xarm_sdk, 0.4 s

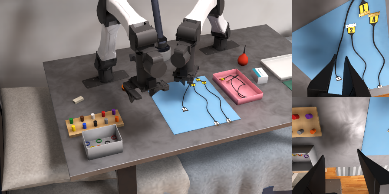R 400 -296 120, 7 0 -100, -2 100 0, 75. L 310 -42 43, 4 -2 -100, 71 71 1, 22. Camera 1390 -771 919, -72 36 -59, 45 89 -1
right.set_servo_cartesian([399.7, -296.4, 119.6, -179.9, 4.2, -178.6])
right.set_gripper_position(850)
left.set_servo_cartesian([310.0, -42.2, 43.2, 179.3, 2.4, 135.1])
left.set_gripper_position(252)

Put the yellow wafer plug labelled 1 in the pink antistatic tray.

right.set_servo_cartesian([399.7, -296.2, 119.6, -179.9, 4.2, -178.6])
left.set_servo_cartesian([304.2, -44.0, 21.1, 179.3, 2.2, 135.0])
